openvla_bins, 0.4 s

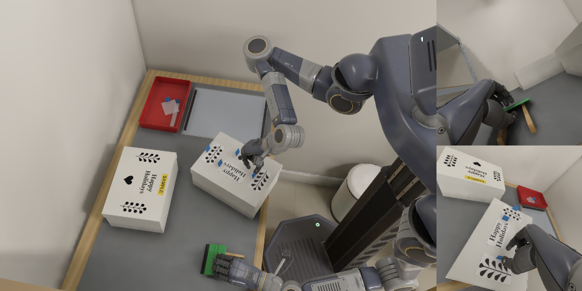R 113 75 1201, 5 70 72, -74 -46 50, 6, tips 15 32 125, 15 62 125, 7 44 72, -10 41 62, -21 39 58. L 12 371 1162, -66 2 75, 66 51 56, 19, tips 16 -30 124, 21 -64 125, 4 -64 125, -12 -65 122, -27 -67 110. Base. Camera 1209, 1 -55 -84

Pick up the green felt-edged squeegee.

80 89 136 100 119 109 22 128 128 128 128 128 128 128 128 129 128 128 130 128 128 128 115 126 130 128 128 128 30 127 124 128 128 131 128 128 132 128 128 133 128 128 133 128 128 128 128
